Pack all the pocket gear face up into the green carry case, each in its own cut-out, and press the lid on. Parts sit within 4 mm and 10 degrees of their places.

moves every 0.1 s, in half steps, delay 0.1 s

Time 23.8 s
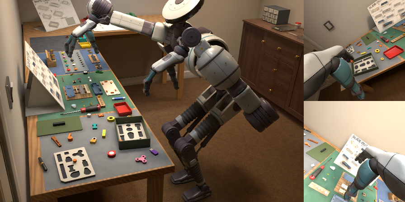C527 R413638664500600500407500463119t521486652i530630654m506630655e424615785 L512648580500600499593500536119t521514652i530370654m506370654e617668558

hold
R500496500 L500496500
R500488500e494514492 L500488500e497492500
R501476502e492520486 L501476502e497480500
R501466502e494510485 L501466502e500470500
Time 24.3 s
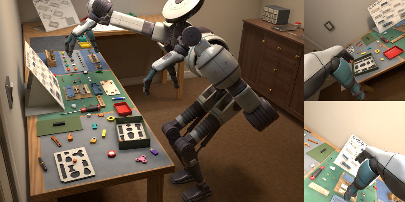C527 R413636664500600500407500463119t521486652i530630654m506630655e424616785 L512646580500600499593500536119t521514652i530370654m506370654e617667558

R501458502e498498484 L501458502e503460500
R502448499e500488483 L500448500e502450499
R502442499e500482480 L500442500e502442499
R500444500501500502500e501478484 L500444500e502444499
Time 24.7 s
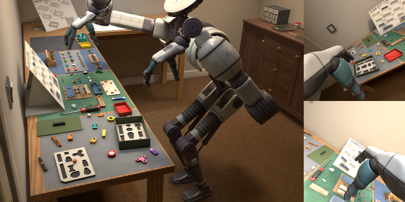C527 R414625664500600500407500463119t521486652i530630654m506630655e423615780 L512635580500600499593500536119t521514652i530370654m506370654e617655557

R500448500e503474488 L500448500498500501500e503448500
R500452500e503472490 L500452500e503454500
R500454500e504472492 L500454500e503454500
R500454500e504472492 L500454500e503454500
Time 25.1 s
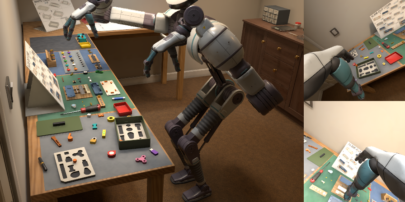C527 R414614664500600500407500463119t521486652i530630654m506630655e424609778 L512624580499600499593501536119t521514652i530370654m506370654e617645557

R500454500e504470492 L500454500e503452500
R500452500e505468494 L500452500e503452500
R500452500e505468494 L500454500e504454502
R500450500e507466492 L500450500e504450502
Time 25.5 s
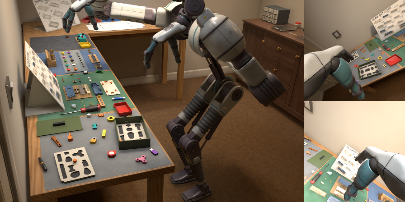C527 R414604664500600500407500463119t521486652i530630654m506630655e425603776 L512614580499600499593501536119t521514652i530370654m506370654e618634557

R500452500e506466495 L500452500e504452502
R500452500498500501500e508466494 L500452500e504452502
R500452500e508466494 L500452500e507450502
R500452500e510466493 L500452500e508448504
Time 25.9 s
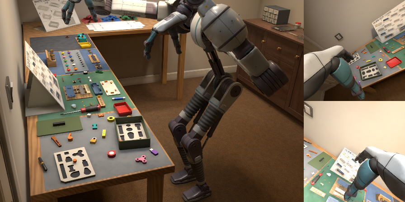C527 R414594664499600499407499463119t521486652i530630654m506630655e426596775 L512604580499600499593501536119t521514652i530370654m506370654e618623558

R500454500e511466492 L500452500e508450504
R500460500e512470493 L500458500e508454504
R500468500502500499500e514476492 L500466500e509460506
R499482498e514486492 L499478498e509470506
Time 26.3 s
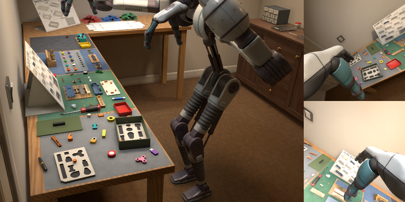C527 R414585664500600500407499463119t521486652i530630654m506630655e429589774 L512595580500600499593501536119t521514652i530370654m506370654e620613559

R497494500e510504490 L497488500e505482504
R494506499e503518490 L497500500502500499500
R497506500 L497502500
R499496498500500500500
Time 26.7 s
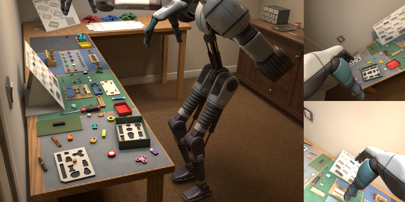C527 R413586664500600500407500463119t521486652i530630654m506630655e430592772 L512595580500600500593500536119t521514652i530370654m506370654e621611559

hold
hold
B498501500
B491504499
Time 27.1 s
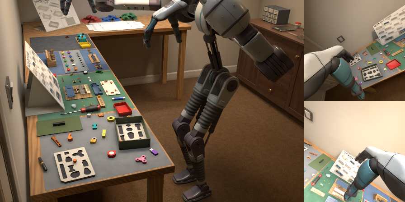C527 R413585664500600500407500463119t521486652i530630654m506630655e430591772 L512594580500600500593500536119t521514652i530370654m506370654e621611559

B478509497
B464515496
B452520495
B445523494
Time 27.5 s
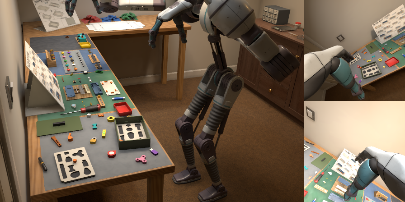C527 R425585665501600500407501464119t521486652i530630654m506630655e445591773 L523595580501600500593499535119t521514652i530370654m506370654e633610558

B443524493
B446523494
B453520495
B463515496
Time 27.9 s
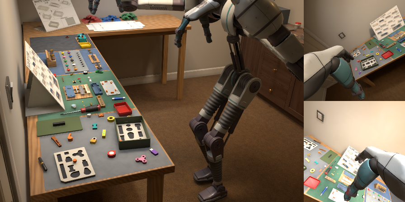C527 R451584667500600500406500465119t521486652i530630654m506630655e470591775 L547594581500600500594501534119t521514652i530370654m506370654e655611557

B476510497
B489504498
hold
hold
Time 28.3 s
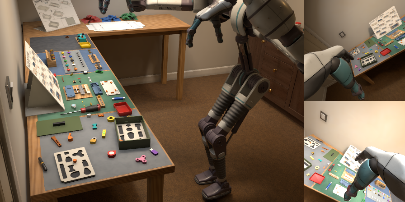C527 R458584668500600500406500466119t521486652i530630654m506630655e478591776 L554594581499600500594501533119t521514652i530370654m506370654e661611556

hold
hold
hold
hold
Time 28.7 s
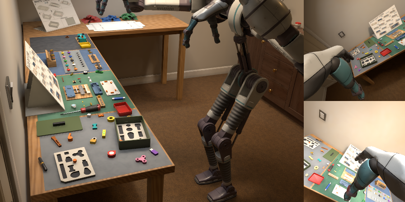C527 R456585668500600500406500466119t521486652i530630654m506630655e477591776 L552594581500600500594500533119t521514652i530370654m506370654e660611556

hold
hold
hold
hold
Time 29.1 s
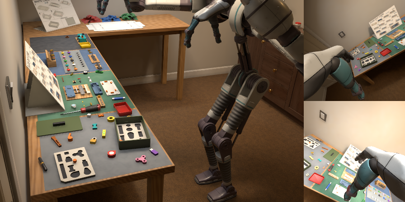C527 R456585668500600500406500466119t521486652i530630654m506630655e477591776 L552594581500600500594500533119t521514652i530370654m506370654e661611556

R503518510t500503501i500497501m500497500e501500522 L479500491
R504540522500502500500t500506501i500493501m500493500e503512538 L455502483
R505558534500504500500t500510501i500490501m500490500e504530546 L436502477
R507564540t500511500i500490500m500489500e507540550 L428500476
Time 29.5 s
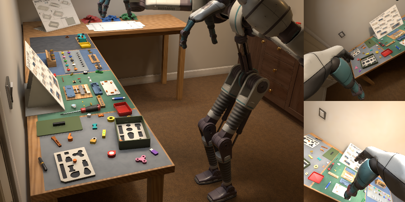C527 R457591672500600500406500467109t522493653i530622655m506623654e478594782 L545595578501600500594500533119t521514652i530370654m506370654e663598555

R511574546500504500500t500510500i500491500m500489500 L427500471
R516582553500504500500t500510500i500491500m500489500 L431498474
R521590556500504500500t500510500i500490500m500490500 L434498474500498503500
R520602562500506500500t500511500i500490500m500490500 L442498478
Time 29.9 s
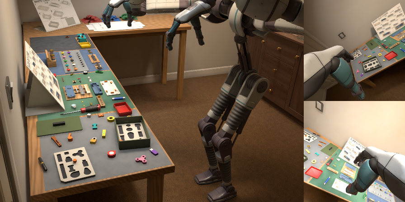C527 R460608682499600500405499470083t522506653i530609655m506609654e481605795 L530595573502600500594499533119t521514652i530370654m506370654e665564558

R520612567500506497500t500511500i500490500m500489500e532560588 L451500481
R522620571500506497500t500503500i500499500m500499500e538556593 L470500490
R523618572502506499500t500512499i500493499m500496499e546552593
R526618573500506500500t499500500i500498500m500498500e550554589 Le500510497
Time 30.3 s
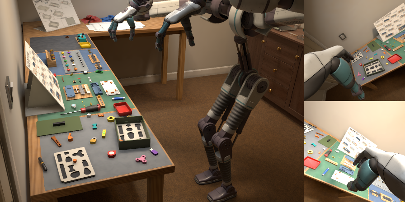C527 R464633697500600500403500474066t522516653i530602655m506602654e488617813 L523595571501600500594499533119t521514652i530370654m506370654e661555560

R525616571500506500500t500502500i500497500m500496500e556546590
R525620571502506499500t501508500i500494500m500496500e558542589
R520616572500506500500t501500500i500499500m500499500e563532586 L497498500
R521622573500506500500t500498500e564530584
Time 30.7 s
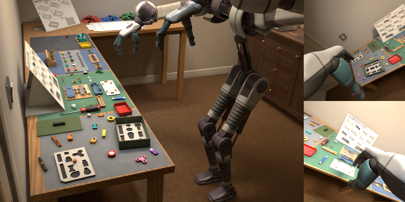C527 R470657712500600500402500478054t522523653i530595655m506598654e501626832 L523595571500600500594500533119t521514652i530370654m506370654e661556560

R523618572500506500500e566524580
R525618571500506500500e567518575
R523616572500506500500e568512569
R524620574500506500500e564508564
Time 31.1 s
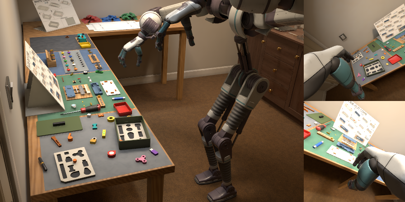C527 R474682727500600500402500483060t522518653i530598655m506598654e514630848 L523595571500600500594500533119t521514652i530370654m506370654e661556560

R523618572500506500500e562504558
R526618573500506500500e558502552
R530614572500508500500e556500546
R540616575500510500500e551504539
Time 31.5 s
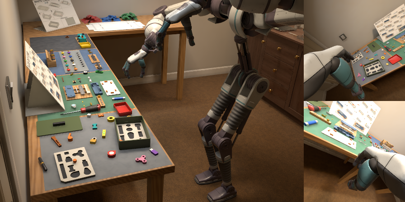C527 R480707742501600500401501487060t522518653i530598655m506598654e527631859 L523595571500600500594500533119t521514652i530370654m506370654e661556560

R544608574501510502500e549502536
R553608575501512502500e545504531
R556602573500514500500
R564602574500516500500
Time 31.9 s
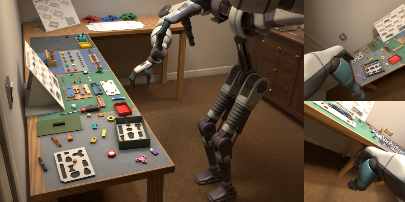C527 R490729758500600500400500496060t522518653i530598655m506598654e536631866 L523595571500600500594500533119t521514652i530370654m506370654e661556560

R571596574500518500500
R579590574500520500500
R585584572500522500500
R591580570501524502500e533516511
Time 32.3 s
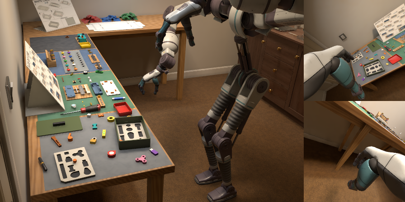C527 R506748773500600499401500510060t522518653i530598655m506598654e545634870 L523595571500600500594500533119t521514652i530370654m506370654e661556560

R597576568501524502500e530518508
R601570567500524500500
R606566567502526499500
R609560564502528499500
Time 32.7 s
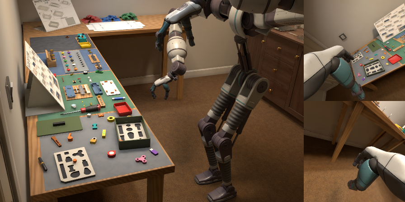C527 R527763787500600499404500528060t522518653i530598655m506598654e552638871 L523595571500600500594500533119t521514652i530370654m506370654e661556560

R609560564502528499500e536528501
R610558566500528500500e534528500
R609558564500526500500e539530499
R610558563502526499500e543534498
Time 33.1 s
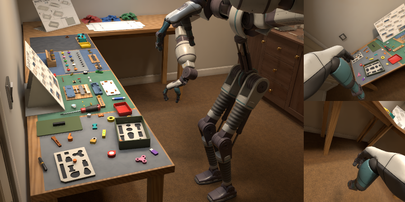C527 R550775801500600499412500547060t522518653i530598655m506598654e560644872 L523595571500600500594500533119t521514652i530370654m506370654e661556560

R606556561502526499500e544534495
R596550556502524499500e538530494
R581542547500520500500e534524495
R560532535502516499500
